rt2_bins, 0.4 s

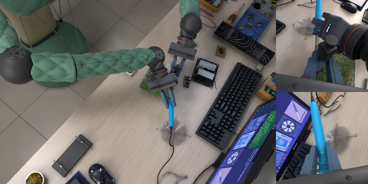R 1015 15 106, 84 -35 -40, -53 -66 -53, 19. L 936 124 134, 36 -73 -58, -90 -44 -1, 18. Base. Camera 1111 -374 1036, -23 33 -92, 72 69 7

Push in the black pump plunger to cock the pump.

0 130 120 148 117 126 135 254 130 128 134 128 137 122 254 128 128 128
